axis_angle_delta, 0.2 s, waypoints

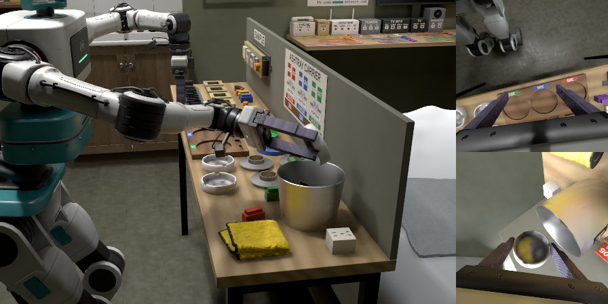R 688 -247 188, 87 -48 -14, 25 66 -71, 95. L 381 293 128, 0 0 -100, 0 100 0, 128. Base. Camera 435 -1337 606, 5 93 -36, 100 -6 0

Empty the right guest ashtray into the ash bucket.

right position: 0.0 0.0 0.1; rotation: 0.85 -0.49 -0.16 9.5; gripper: 8.5
left position: 0.0 0.0 0.1
base: 0.0 0.0 0.0
